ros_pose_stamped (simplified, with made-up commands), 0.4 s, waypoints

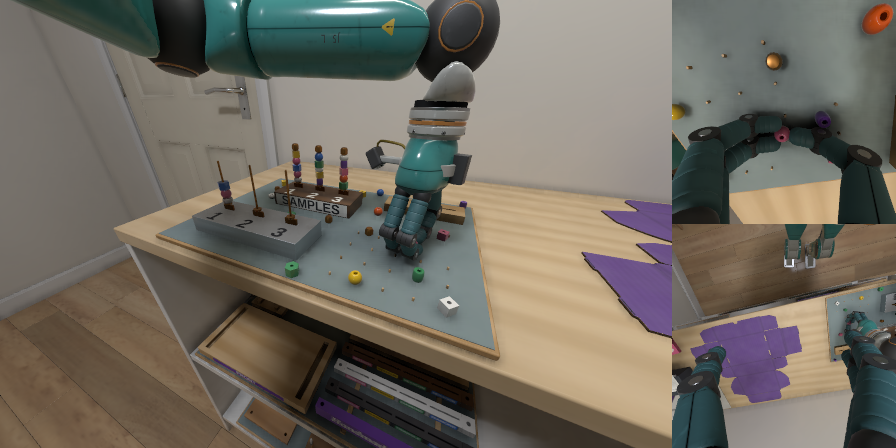R 371 -172 387, 0 0 -100, 0 100 0, 126, tips 0 -75 146, 12 74 147, -12 74 147. L 452 108 8, -6 -1 -100, 99 -16 -5, 6, tips 0 13 129, 12 -10 131, -12 -10 131. Base. Head 34 29. Camera 178 51 191, 73 49 -48, 56 -83 0
right_pose: {position: {x: 0.3706, y: -0.1717, z: 0.3873}, orientation: {x: -0.001, y: -1.000, z: 0.000, w: 0.002}}
right_gripper: {position: 0.1261}
right_thumb: {thumb_x: 0.0000, thumb_y: -0.0749, thumb_z: 0.1456}
right_index: {index_x: 0.0115, index_y: 0.0737, index_z: 0.1467}
right_middle: {middle_x: -0.0115, middle_y: 0.0737, middle_z: 0.1467}
left_pose: {position: {x: 0.4523, y: 0.1078, z: 0.0084}, orientation: {x: -0.760, y: -0.649, z: 0.024, w: 0.015}}
left_gripper: {position: 0.0065}
left_thumb: {thumb_x: 0.0000, thumb_y: 0.0132, thumb_z: 0.1288}
left_index: {index_x: 0.0115, index_y: -0.0103, index_z: 0.1306}
left_middle: {middle_x: -0.0115, middle_y: -0.0104, middle_z: 0.1306}
base: {forward: 0.0000, left: 0.0000, turn_left: 0.000}
head: {pan: 0.593, tilt: 0.504}

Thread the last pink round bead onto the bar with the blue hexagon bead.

right_pose: {position: {x: 0.3707, y: -0.1713, z: 0.3876}, orientation: {x: 0.000, y: -1.000, z: 0.000, w: 0.000}}
right_index: {index_x: 0.0115, index_y: 0.0736, index_z: 0.1468}
right_middle: {middle_x: -0.0115, middle_y: 0.0736, middle_z: 0.1468}
left_pose: {position: {x: 0.4523, y: 0.1078, z: 0.0153}, orientation: {x: -0.760, y: -0.649, z: 0.024, w: 0.015}}
left_gripper: {position: 0.0032}
left_thumb: {thumb_x: 0.0000, thumb_y: 0.0119, thumb_z: 0.1284}
left_index: {index_x: 0.0115, index_y: -0.0092, index_z: 0.1305}
left_middle: {middle_x: -0.0115, middle_y: -0.0092, middle_z: 0.1301}
